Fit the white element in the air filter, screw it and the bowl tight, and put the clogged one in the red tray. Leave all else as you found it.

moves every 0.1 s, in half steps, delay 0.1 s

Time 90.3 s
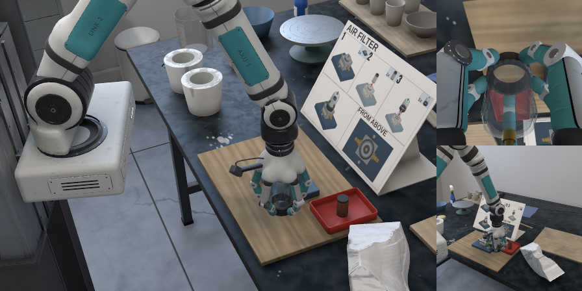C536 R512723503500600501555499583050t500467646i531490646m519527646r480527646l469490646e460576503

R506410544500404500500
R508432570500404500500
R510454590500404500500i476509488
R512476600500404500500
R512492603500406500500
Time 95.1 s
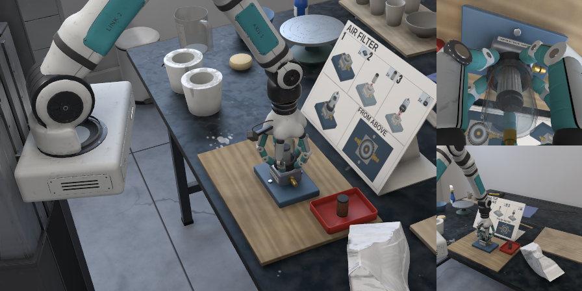C536 R518731547499600500540500592050t500467646i532490646m520527646r481527646l469490646e465584526

R500500500502608500500
R500500500500608500500
R500500500500606500500
R500500500500606500500
R500500498500606500500
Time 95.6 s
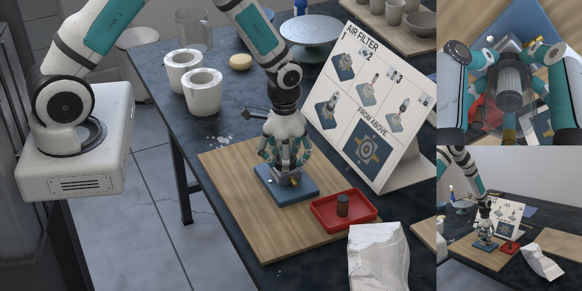C536 R518731547499600500599501515050t500467646i532490646m520527646r480526646l469489646e465584526

R500500498500606500500
R500500498500606498500
R500500498500606498500
R500500500500606500500
R500500500500606500500
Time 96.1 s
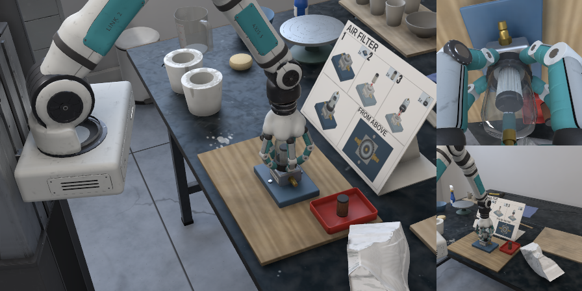C536 R518731547500600500566500425050t500467646i532490646m520527646r480527646l469490646e465584526

R500498498500606500500
R500498498500606500500
R500500498500606500500t500514495i480510491m490483492r513483491l519506491
R500500498500606500500t500506498i491504497m496492497r506493497l508503497
R500500498500604500500t500499500i500500501m500500501r500499500l500500501
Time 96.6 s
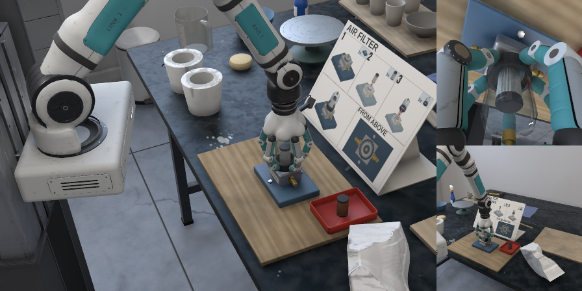C536 R518731547500600500473500404051t500467646i532490646m520527646r480527646l469490646e465584526

R500500498500576500500i501500500m500501500r499500500l500499500
R498500498500538500500t500499500i501500500l500499500
R498500498i501500499m500500499r500500499l500499499
R498498498500496500500t500498500i502500500m501501500r499501500l498499500
R500498498500462500500t500494500i506498500m503504500r497504500l495498500
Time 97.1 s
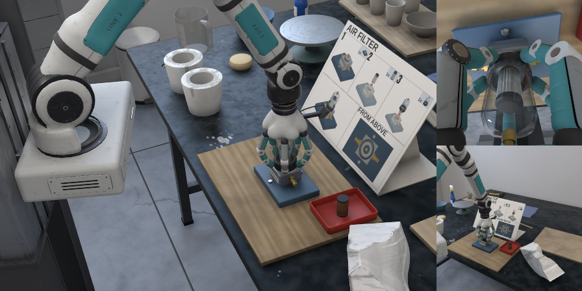C536 R518731547500600500433500426055t500465646i534489647m521529646r479529646l466489646e465584526

R500498498500422500500t500494500m504505500r496505500l494498500
R498498498500400500500t500496500m503503500r498504500l496499500
R498498498502394500500i501499500r499502500
R498498498502394500500
R497498496500394500500
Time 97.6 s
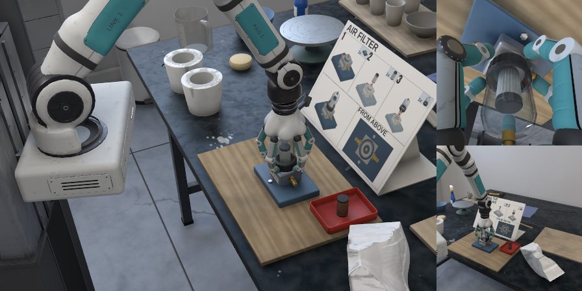C536 R518731547500600500505501400066t500459646i539487647m524533646r476533646l461487646e465584526

R498498498500394498500
R498498498500394500500
R498498498500394500500
R500498498502394500500
R500498498502394500500
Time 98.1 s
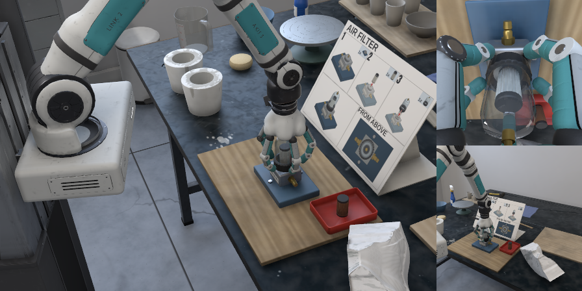C536 R518731547500600500587500451066t500459646i539487647m524533646r476533646l461487646e465584526

R498498498500394500500
R498498498500394500500
R498498498500394500500
R500498498500394498500
R498498498500394498500
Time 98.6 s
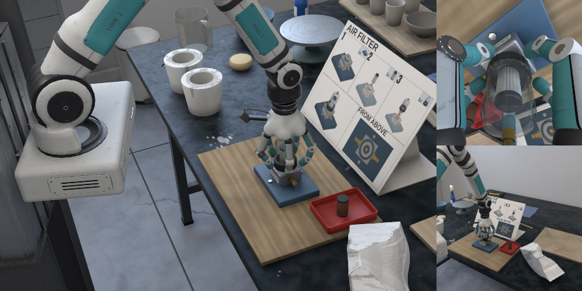C536 R518731547500600500589500546066t500459646i539487647m524533646r476533646l461487646e465584526

R498498498500394500500
R498498498500394500500
R500498498500396500500
R498498498500396500500
R498498498500394500500
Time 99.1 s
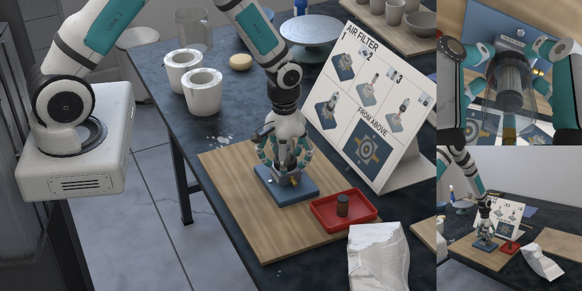C536 R518731547500600500510500600066t500459646i539487647m524533646r476533646l461487646e465584526

R497498496500394500500
R500498498502394500500
R498498498502394500500
R498498498500394498500
R498498498500394498500t500503500i497502500m498498500r502498500l503501500
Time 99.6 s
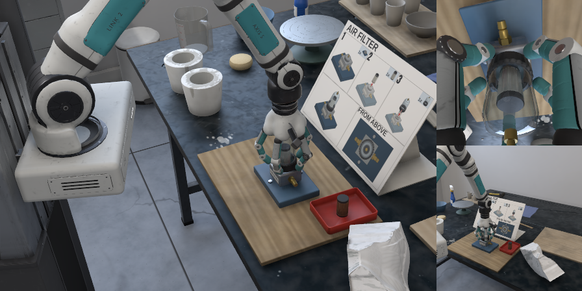C536 R518731547500600500421499562066t500459646i539487647m524533646r476533646l461487646e465584526

R498498498500394500500t500506500i495502500m496495500r504495500l506502500
R499498496500412500500t500509500m495492500r506492500l504501500
R500498498500448500500t500504500i495502500m498497500r503496500l505501500
R498498498502478500500t500504500i495502500r503496500l505501500
Rt500499500m501501500r500501500
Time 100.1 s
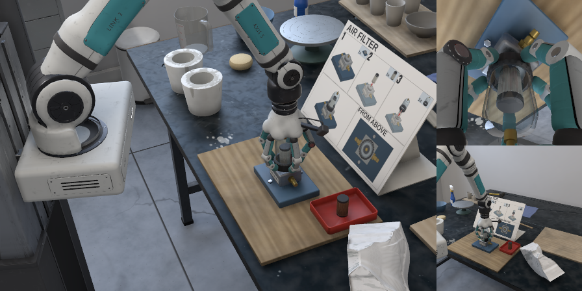C536 R518731547500600500400500493054t500466647i534489647m521529647r479528647l467489646e465584526

Rt500506498i492502497m495493497r505493497l506502497
Rt500512495i484505492m489484493r511485492l514505493
Rt500518492i476507488m485478489r516478488l522508489
R498498498500520500500r515480489
R500496498500560500500i477508489
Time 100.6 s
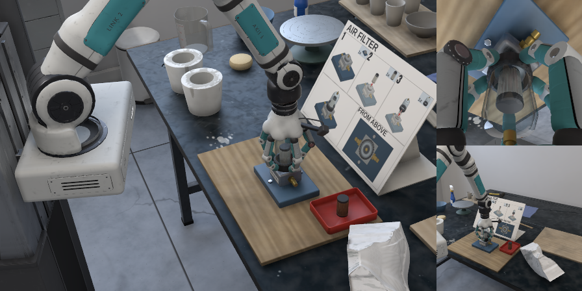C536 R518731547500600501400500494050t500467646i532489646m520528646r480527646l469490646e465584526

R500496498500592500500l521507490
R498496498500604500500
R498496498500604500500
R498496498500604500500
R498496498500604500500
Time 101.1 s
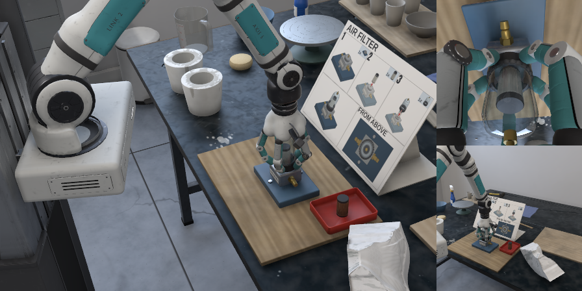C536 R518731547500600500431500572050t500467646i532489646m520528646r481527646l469490646e465584526

R498496498500604500500
R498496498500604500500
R498496500500604500500
R498496500500604500500
R500496500500604500500i478510489
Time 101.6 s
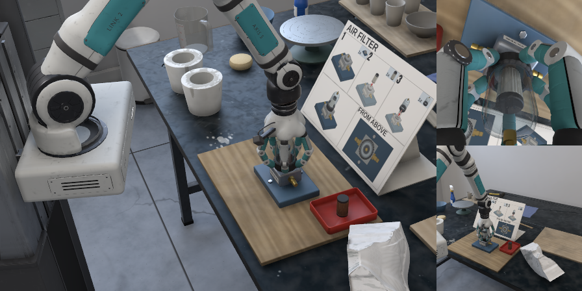C536 R518731547500600500521500598050t500467646i532489646m520527646r480526646l469490646e465584526

R500496500500604500500
R500496500502604500500
R500496500502606500500
R500496500500606500500
R500496500500604500500
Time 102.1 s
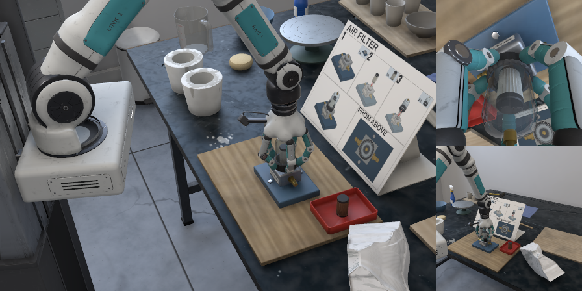C536 R518731547500600500593500537050t500467646i532489646m519527646r480526646l469489646e465584526

R500496500502604500500
R500496500502604500500
R500496500500604500500
R500496500500604500500
R500496500502604500500
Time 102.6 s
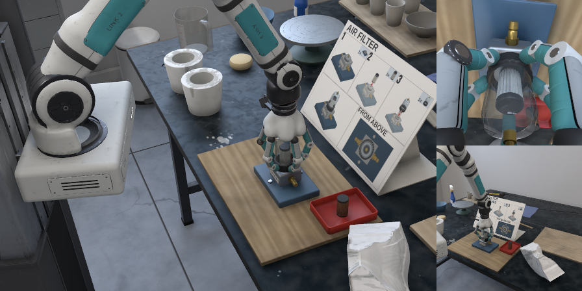C536 R518731547500600500582500443050t500467646i532489646m519528646r480526646l469489646e465584526

R500496500502604500500
R500496498500604500500
R500496498500604500500
R500496498500606500500
R500496498500606500500
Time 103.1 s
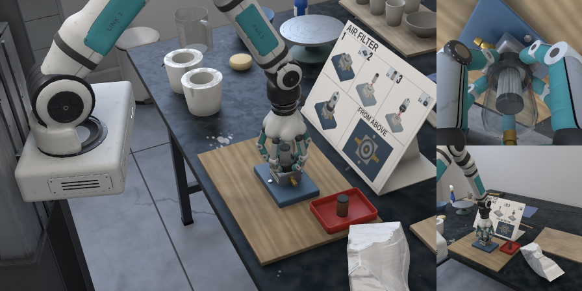C536 R518731547500600500499500400050t500467646i532489646m519528646r480526646l469490646e465584526

R500496498500604500500t500512495i484507493m491485493r511487493l515505494
R500496498500604500500t500503499i495502499m497496499r503496499l505501499
R500496498500598500500t500499500i501500500m500501500r499500500l499500500
R500496498500564498500
R500498498500528498500t500499500m500500499r500500499
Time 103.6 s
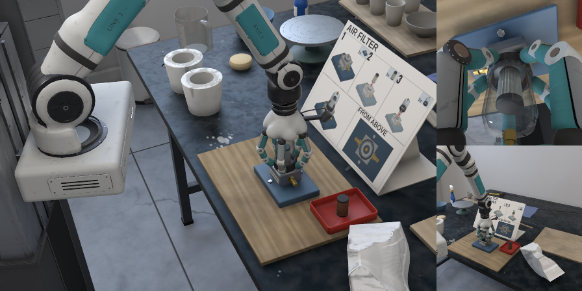C536 R518731547499600500419500441054t500466646i533489647m520529646r479528647l467489646e465584526

R498498498500504500500t500499500i501500500m501500500l500499500
R498498498500488500500t500497500i503499500m502502500r499502500l498498500
R498498498500452500500t500495500i505498500m504504500r497504500l495498500
R498498498502418500500r497505500l494498500
R498498498502402500500t500497500i503499500m502502500l496499500
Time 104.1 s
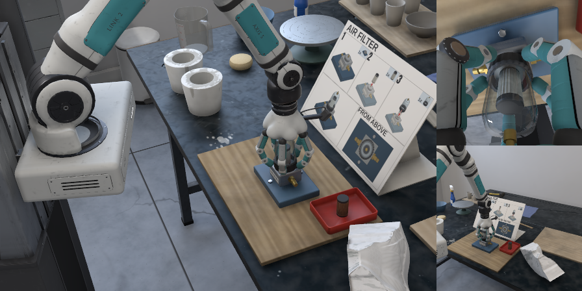C536 R518731547500600500432500427061t500462646i537488646m523532646r477531646l464488646e465584526

R497498496500400500500r499502500
R497498496500398500500t500499500
R498498498500398500500
R500498498500400500500
R500498498500400500500t500501500i499501500m500499500r501499500l501501500
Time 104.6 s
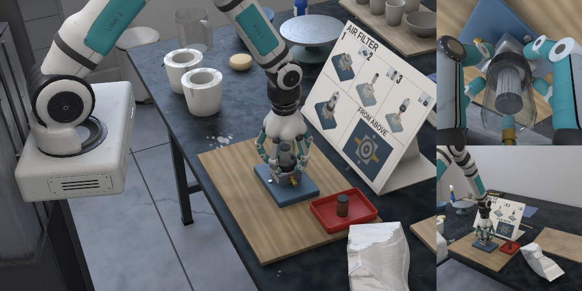C536 R518731547500600500519500402066t500460646i539487647m524533646r475533646l461487646e465584526

R498498498502400500500t500505500i495502500m498496500r503496500l504502500
R498498498502404500500t500508500m496494500r505494500l507503500
R498498498500436500500t500504500i495501500m494493500r504495500l504501500
R498498498500470500500t500504500i495501500m497497500r503496500l504501500
R500498498500488500500t500499500i495501500m497497500r499500500l499500500
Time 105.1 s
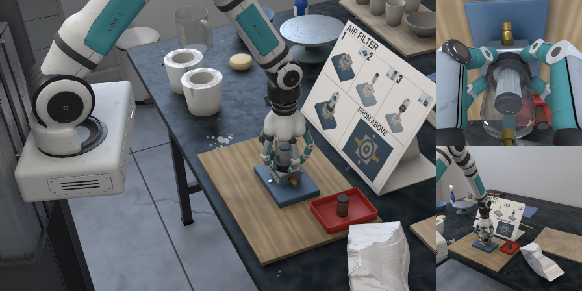C536 R518731547499600500582500442054t500465647i534489647m520528647r479529647l466488646e465584526

Rt500504499i495502498m498496498r504495498l505503498
Rt500511496i487505494m492488494r510488494l514506494
R497498496t500518493i479507490m488481490r515481490l523509490
R497498496500506498500t500518492i478507489m487481489r515481489l524508489
R498496498500536498500t500517493l522508490
R500496498500570500500
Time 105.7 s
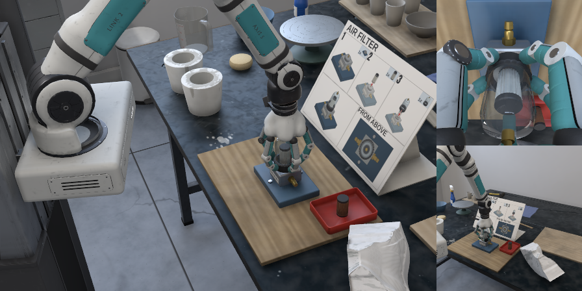C536 R518731547500600500583500444050t500467646i531490646m520526646r481527646l468490646e465584526

R500496498502584500500l522507490
R500496498500586500500
R500496498500586500500
R498496498500584500500
R498496498500566500500
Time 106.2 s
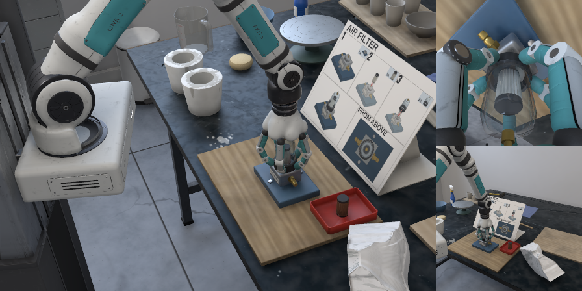C536 R518732547500600500523500403050t500467646i531490646m520527646r481527646l468490646e465584526

R498496498500546500500
R500496498500538500500m485482490r512480490l522505490
R500496498500536500500
R500496498500528500500i479510490m483483490r510479490l523503491
R498496498500518498500
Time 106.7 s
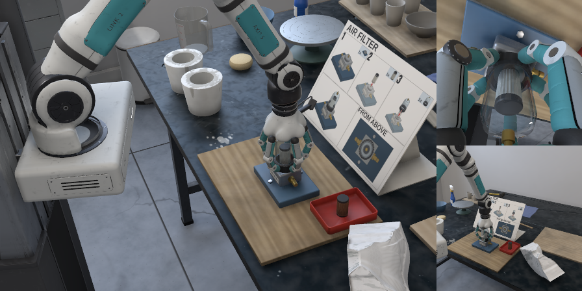C536 R518732547499600500477500403050t500467646i531488646m521525646r482528646l468491646e465584526

R498496498500514498500m483484490l523502490
R500496498500514500500
R500496498500514500500
R500496498500514500500
R500496498500514500500i479511490m482484490r509478490l523501490
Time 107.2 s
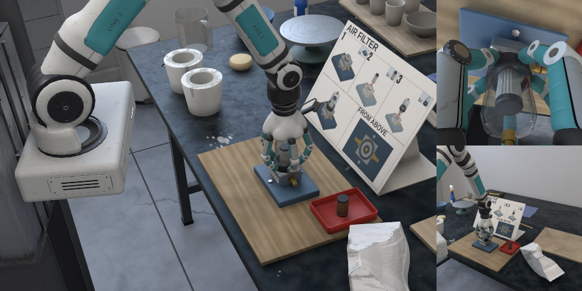C536 R518732547500600500464500407051t500467646i531489646m521526646r482528646l468491646e465584526

R500496498500516500500
R498496498500516500500
R500496498500516500500i480513490r507477490l524499490
R498498498500498500500i480514489m480486489l524497490
hold
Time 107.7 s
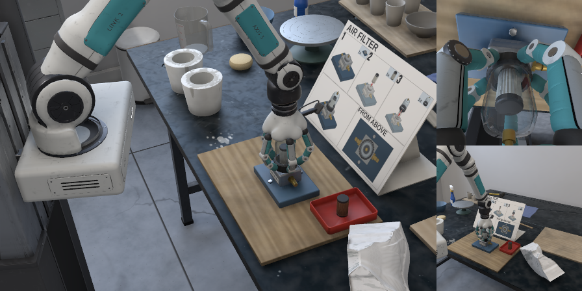C536 R518732547500600500454500411050t500467646i530487646m522524646r484529646l467493646e465584526

Ri481515489m479486489r506476490l525496490
R498498498500504500500
hold
Rt500510496i488507494m489490494r506486494l516499494
R498498498500508500500t500502499i498502499m498498499r501497499l503500499
R498498498500512500500t500499500i501500500m500501500r500501500l499500500
R498498498500512500500m500501500r499500500
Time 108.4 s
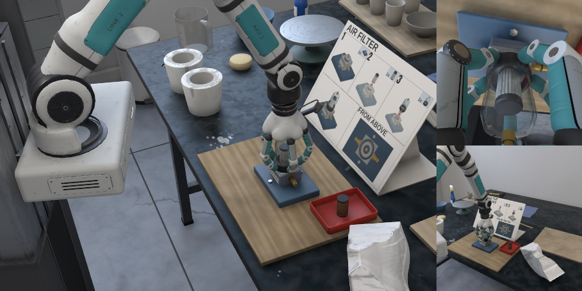C536 R518732547500600500458500409051t500466646i531487646m522525646r483529646l467491646e465584526

R500498498500510500500t500499500m499501500r498500500
R498498498500508500500t500499500i501501500m499501500l500498500
R498492498500506500500t500496500i504500500m501504500r496502500l497497500
R498476498500504498500t500492500i509498500m504509500r493506500l492495500
R498456498t500489500i512498500m506512500r492508500l489495500
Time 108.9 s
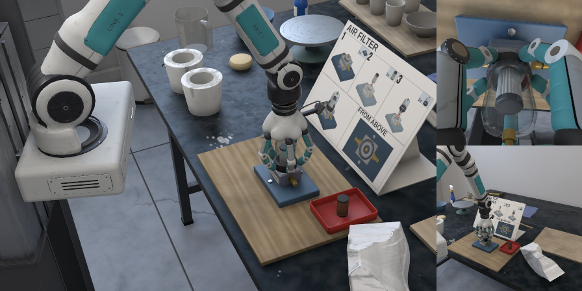C536 R518731547499600500451500413056t500464646i533487646m523527646r481531646l465491646e465584526

R498434498t500488500i513497500m506511500r492509500l489495500
R500416498t500488500i512497500m506510500r492509500l489496500
R499406496t500488500i512497500m506509500r492509500l489496500
R497400496503500495500t500488500i512497500m507510500r492510500l488496500
R498396498508500478500t500489500i512497500m507510500r493510500l488496500
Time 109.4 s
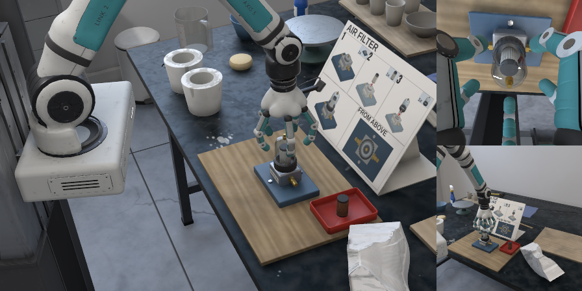C536 R518713547501600500450500413089t500447646i550483646m531542646r469542646l450484646e454574522

R497392496512500465500t500489500i511496500m507510500r493510500l488496500
R491392494515500461500t500491500i509497500m506508500r494508500l491497500
R484394493515500459500
R478396490517500456500
R471398487517500456500
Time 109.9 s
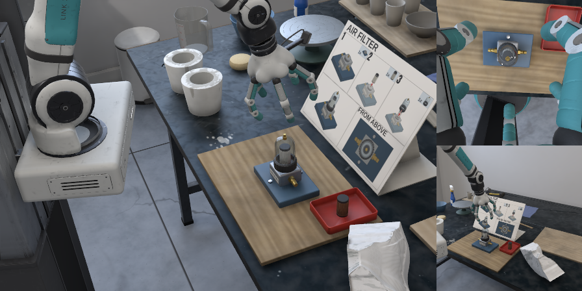C536 R517684546530595511454524415121t500431646i565479646m540555647r460555647l435479647e425560511

R465402484517500456500
R463412486517500458500
R472438489513500469500
R487470494505500485500
R498492498501500496500
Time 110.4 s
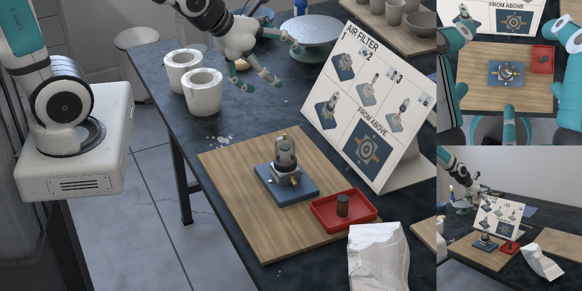C536 R510660544563574523469552420123t500431646i566479646m541556646r459556647l434479647e391559497

hold
R502500498
hold
hold
hold
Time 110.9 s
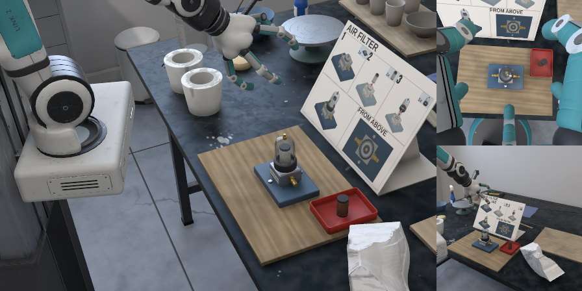C536 R510659544565573524470553420123t500431646i566479646m541556646r459556647l434479647e389559497

hold
hold
hold
hold
hold
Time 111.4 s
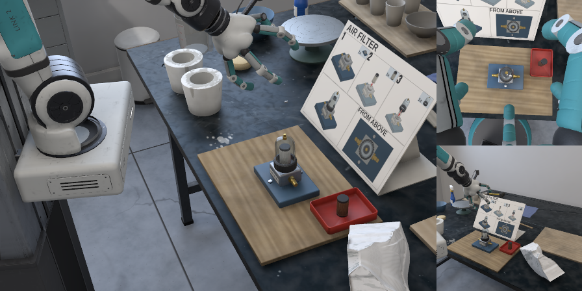C536 R510659544565573523470552420123t500431646i566479646m541556646r459556647l434479647e389559497

done
